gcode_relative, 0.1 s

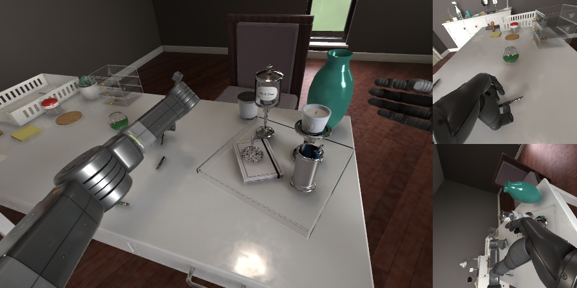R 583 -103 306, -1 99 16, 90 8 -44, 96, tips 15 -12 123, 21 106 124, 4 106 125, -13 107 122, -28 104 102. L 723 458 20, 41 17 -90, 38 -93 0, 12, tips 17 -28 106, 18 -66 108, 6 -43 74, -10 -40 66, -22 -39 60. Camera 188 32 479, 71 30 -63, 34 -94 -7

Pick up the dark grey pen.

T1 G91 G1 X0.1 Y-0.3 Z-0.1
T2 G91 G1 X0.0 Y-0.4 Z-5.1 A0.0 B0.0 C0.0 S11.9
